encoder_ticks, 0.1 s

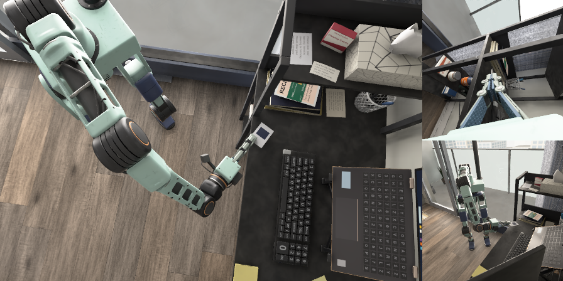R joints 4 85 11 67 62 75 -60, 517 294 48, -24 93 -27, -7 26 96, 0. Torso joints 392. Camera 584 70 986, -15 12 -98, 60 80 0
2089,3020,2178,2813,2748,2899,1370,0,392

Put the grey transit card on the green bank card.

2022,2980,2169,2757,2718,2895,1460,0,392
